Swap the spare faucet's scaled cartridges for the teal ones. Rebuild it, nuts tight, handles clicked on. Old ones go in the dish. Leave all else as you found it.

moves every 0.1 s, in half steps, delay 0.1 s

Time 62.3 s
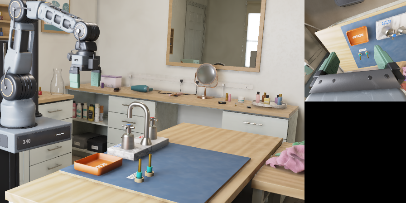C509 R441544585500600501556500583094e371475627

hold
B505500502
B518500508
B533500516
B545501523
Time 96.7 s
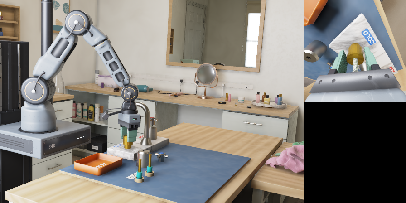C509 R480601619500600500465500594047e427485618

R500500500502612499500
R500500500500612500500
R500500500500612500500
R500500500500604500460
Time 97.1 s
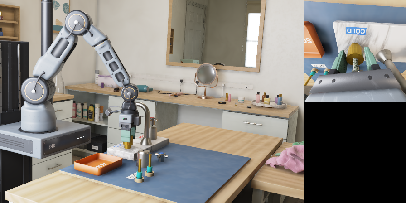C509 R480601619500600500546500589047e427485618

R500500500500566500460
R500500500500516500460
R500500500500458500500
R500500500500412500460
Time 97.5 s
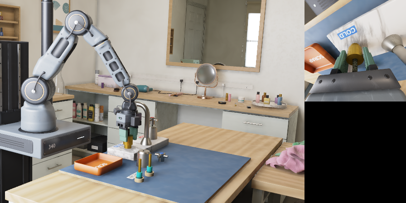C509 R480601619500600500560500580040e427486618

R500500500500392500500
R500500500500390500500
R500500500500388500500
R500500500500386500500
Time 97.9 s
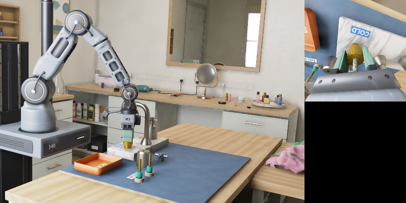C509 R480601619500600500482500598039e427485618

R500500500500388500500
R500500500500388500500
R500500500500388500500
R500498500498386501500
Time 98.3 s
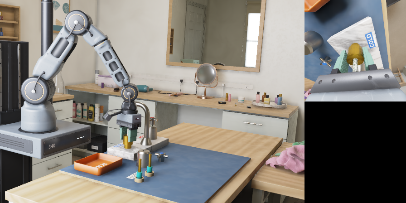C509 R480601619500600500415500553039e427485618

R500500500498388501500
R500500500500390500500
R500498500500388500500
R500498500500388500500
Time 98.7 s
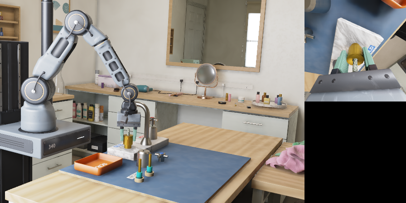C509 R480601619500600500404500472039e427485618

R502500499500388500500
R502500499498390501500
R502498499498388501500
R502500499500394500510
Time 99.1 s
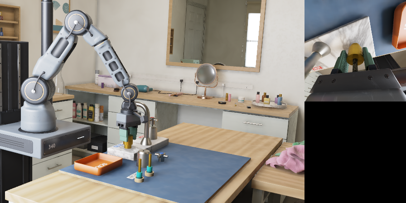C509 R480601619500600500456500410039e427485618

R502500499500434500508
R502500499498482499500
R500500500500542500500
R498498501500588500500
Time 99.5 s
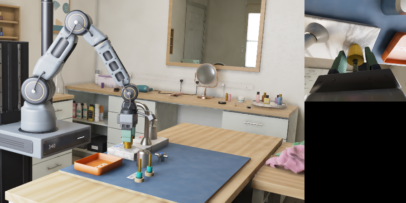C509 R480601619500600500470500405047e427485618

R500500500500608500500
R500500500500612500500
R500500500500612500500
R500500500500612500500
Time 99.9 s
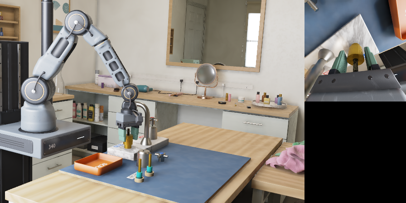C509 R480601619500600500410500457047e427485618

R500500500502610499500
R500500500502612499500
R499500498500612500500
R500500500500612500500
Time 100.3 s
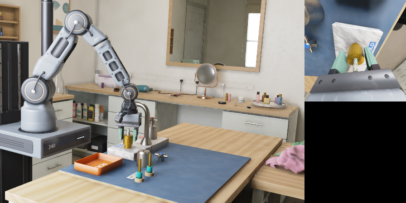C509 R480601619500600500407500537047e427485618

R500500500500612500500
R500500500500612500500
R500500500500612500500
R500500500500612500500
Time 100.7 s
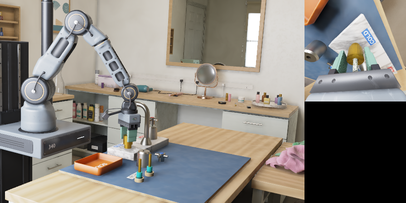C509 R480601619500600500466500594047e427485618

R500500500500610500500
R500500500502612499500
R500500500502612499500
R500500500500604500460
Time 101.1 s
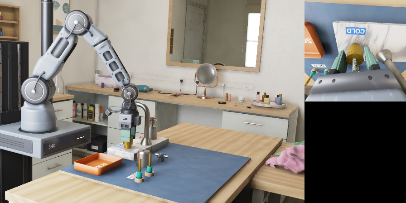C509 R480601619500600500546500589047e427485618

R500500500500566500460
R500500500500516500460
R500498500500458500500
R500498500500412500460
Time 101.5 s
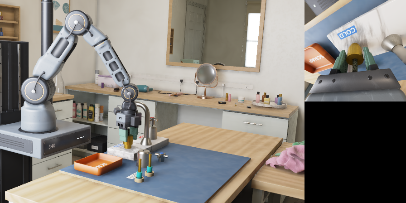C509 R480601619500600500559500581040e427485618

R500498500500392500490
R500498500500388500490
R500498500500388500490
R500498500500388500500
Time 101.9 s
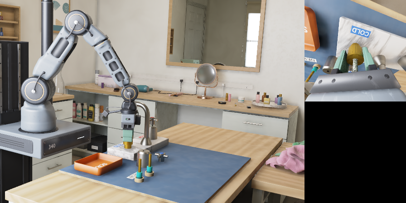C509 R480601619500600500482500598039e427485618

R500498500500388500500
R500498500500388500500
R500498500500388500500
R500498500500390500500
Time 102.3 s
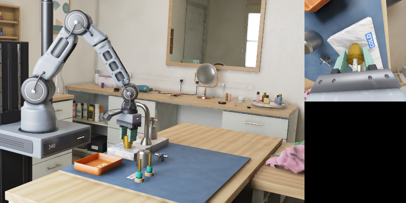C509 R480601619500600500415500553039e427485618

R500498500500388500500
R500498500499388498500
R500498500499388498500
R502498499500388500500
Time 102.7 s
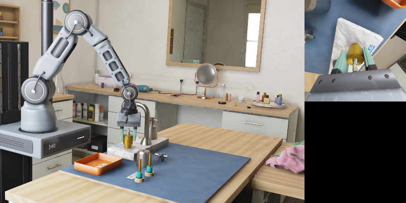C509 R480601619500600500404500472039e427485618

R502498499500390500500
R502498499499390498500
R502498499499388498500
R502498499499396498500
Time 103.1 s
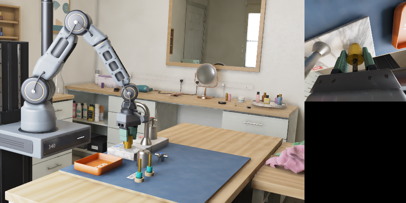C509 R480601619500600500456500410039e427485618

R502498499499434498500
R502498499500476500500
R500498500500496500500
hold
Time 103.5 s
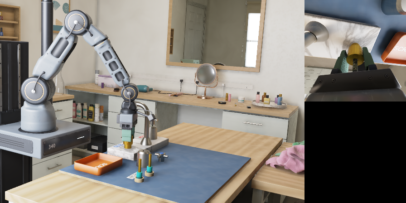C509 R480601619500600500484500401039e427485618

R500498500500500500510
R502498499500500500508
R502498499500506500500
R500500500500546500500
R498502501500588500500
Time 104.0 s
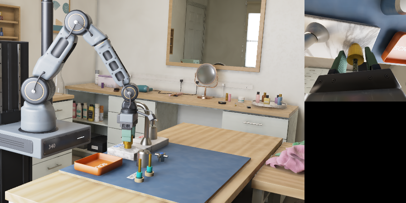C509 R480601619500600500470500405047e427485618

R498500501500606500500
R500500500500610500500
R500500500500612500500
R500500500500612500500
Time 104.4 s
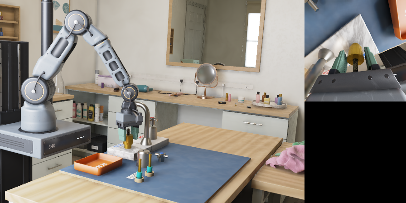C509 R480601619500600500410500456047e427485618

R500500500500612500500
R500500500500612500500
R500500500500612500500
R500500500500612500500
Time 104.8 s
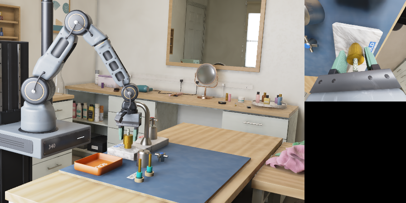C509 R480601619500600500407500537047e427485618

R500500500500612500500
R500500500502612499500
R500500500501612498500
R499500498500612500500
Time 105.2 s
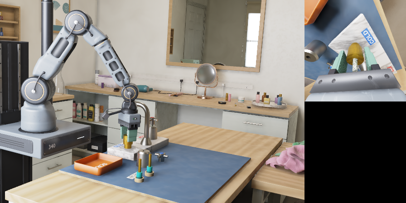C509 R480601619500600500465500594047e427485618

R500500500500612500500
R500500500500612500500
R500498500500612500500
R500498500502604499460
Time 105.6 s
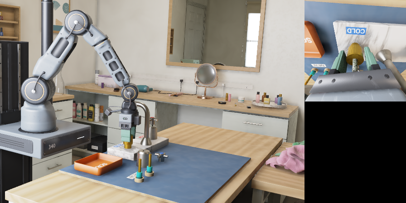C509 R480601619500600500546500589047e427485618

R500500500502566499460
R500500500500518500460
R500500500500458500500
R500500500500412500460
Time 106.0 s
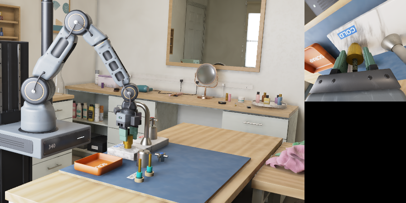C509 R480601619500600500559500581040e427485618

R500500500500392500490
R500500500500388500490
R500500500498388501490
R500500500500388500500
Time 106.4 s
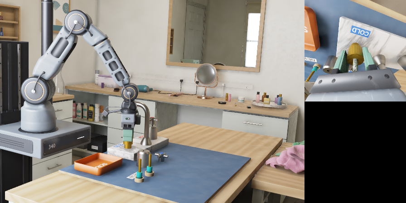C509 R480601619500600500482500598039e427485618

R500500500500388500500
R500500500498388501500
R500500500498390501500
R500500500499390498500
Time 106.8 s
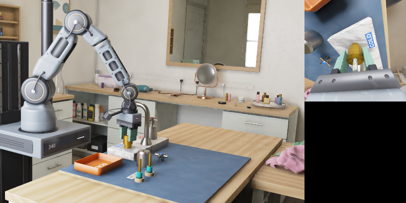C509 R480601619499600500415499553039e427485618

R500500500499388498500
R502500499499390498500
R502500499499388498500
R502500499499388498500
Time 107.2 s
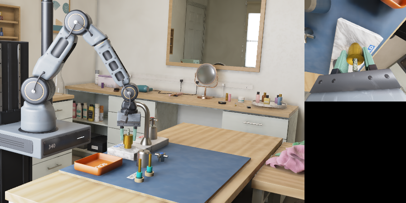C509 R480601619500600500404500472039e427485618

R500500500499390498500
R500500500499388498500
R500500500498388501500
R500500500498396501500
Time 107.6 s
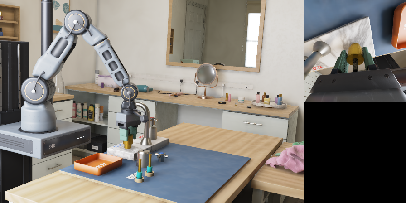C509 R480601619500600500456500410039e427485618

R500496500500434500500
R500492500500476500500
R500492500
hold
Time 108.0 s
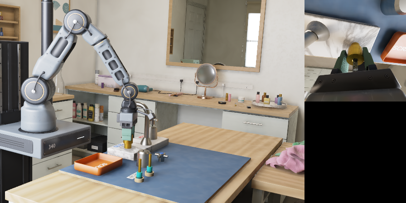C509 R480600619500600500484500401039e426485618

hold
hold
R500480500
R500458500
R500432500
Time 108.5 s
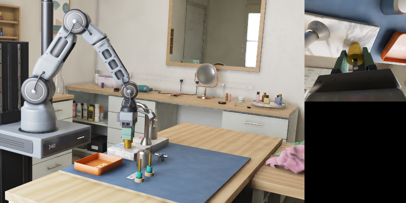C509 R480597619500600500484500401039e423483618

R502416499
R506408500
R513410500
R539418505
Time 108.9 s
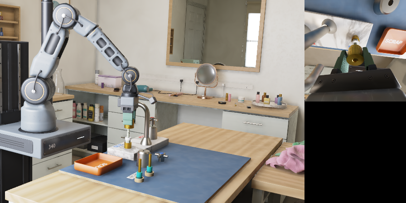C509 R481579619500600500484500401039e412478618

R565432510
R591458513500502500500
R603486516
R607508517
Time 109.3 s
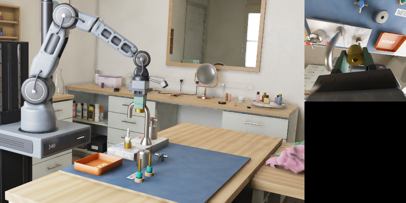C509 R496566621500600500483500401039e422483619

R605524517
R586552517
R560578514
R530596510
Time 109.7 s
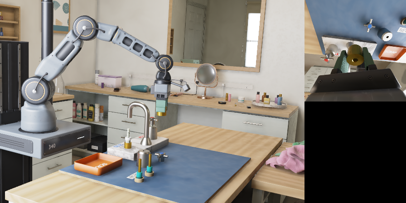C509 R516574625499600500483500401039e440494621

R508604506501502498500
R495604504
R494596502
R494592502
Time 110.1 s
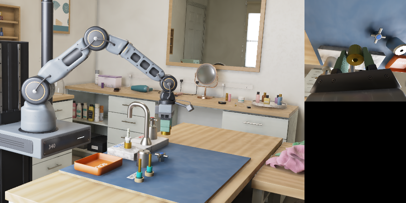C509 R518596626500600500482500402039e448502622

R498584501
R498564499
R498542499500500500515
R498518501
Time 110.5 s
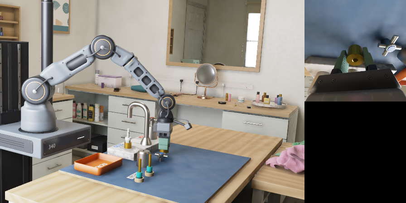C509 R518612626500600500482500402039e453509622

hold
R500502500
hold
hold
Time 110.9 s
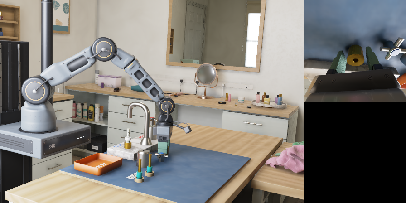C509 R518613626500600500482500402054e453510622

hold
hold
R500478500
R502456499500500500484
R505428496500502500500
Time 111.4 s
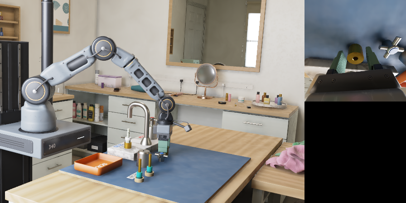C509 R518609626500600500482500402054e451507622

R512408492500504500500
R519398488500504500500
R523392485500504500500
R508394483501504502500
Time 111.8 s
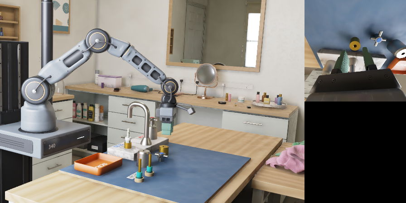C509 R521588624501600500479500402038e446500620

R484398482501504502500
R446424485500504500500
R413450488498504501500
R395476491498504501500
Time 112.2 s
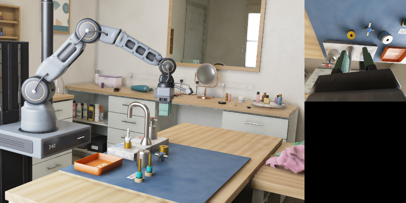C509 R511571621500600500476500403038e433489619

R390494493500504500500
R391510492501504502500
R398524494501504502500
R420548496501504502500
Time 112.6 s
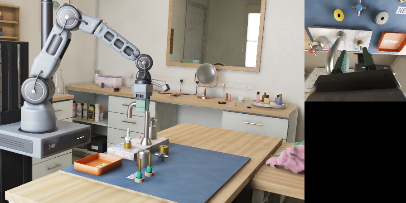C509 R488572619501600500473500404038e415480618

R443566498500504500500
R468564499
R487550500500502500500
R496528499
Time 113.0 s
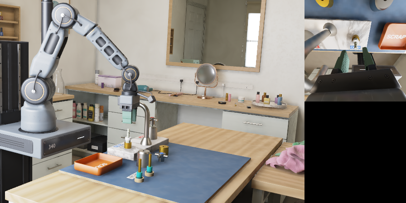C509 R480585619501600500471500404038e416480618

hold
R500500500
hold
hold
hold
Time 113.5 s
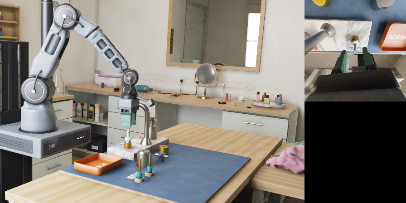C509 R480586619501600500471500404038e416480618

hold
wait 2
R500516500
R500534500
R500550500501500502500
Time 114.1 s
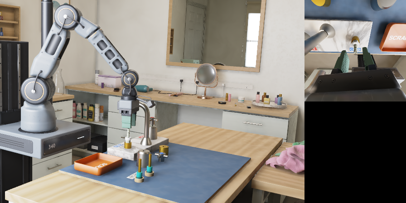C509 R480590619500600500471500404038e419481618

R500556500
R499550498
R500538500500500500481
R500520500
